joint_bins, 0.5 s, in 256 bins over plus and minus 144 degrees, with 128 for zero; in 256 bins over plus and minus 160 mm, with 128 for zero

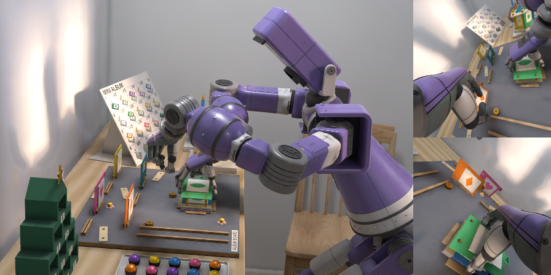R joints 126 7 -97 114 55 -99 102, 450 71 68, 1 -13 -99, 100 2 1, 86, tips 15 -5 125, 24 97 125, 6 95 125, -10 43 55. L joints 119 66 -69 98 105 -73 -22, 534 252 182, 0 0 -100, -58 82 0, 6, tips 17 -32 107, 18 -62 108, 6 -43 74, -10 -41 66. Torso joints 326. Base. Camera 365 1854 763, 4 -96 -28, -100 -5 6

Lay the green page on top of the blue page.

126 132 128 131 124 132 131 190 128 128 128 128 128 128 128 128 128 128 128 128 128 128 128 128 128 128 128 16 128 128 128 128 128 128 128 128 128 128 128 128 131 128 128 128
